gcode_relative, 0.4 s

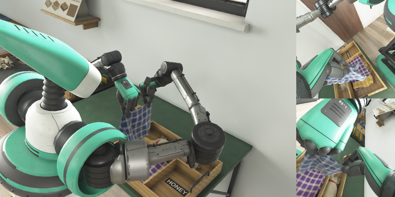R 452 3 283, 1 1 -100, 4 100 1, 0, tips 14 37 125, 16 52 126, 7 45 63, -10 43 56, -22 42 51. L 336 3 284, -1 1 -100, 0 100 1, 0, tips 15 -38 125, 16 -53 126, 6 -45 63, -10 -43 56, -22 -42 51. Base. Camera -244 -654 888, 62 58 -52, 70 -71 5

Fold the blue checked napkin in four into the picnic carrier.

T1 G91 G1 X0.0 Y0.0 Z0.0 A0.0 B0.0 C0.0 S0.4
T2 G91 G1 X0.0 Y0.3 Z0.0 A0.0 B0.0 C0.0 S0.3
M100 (base) 2.0 -9.8 0.0
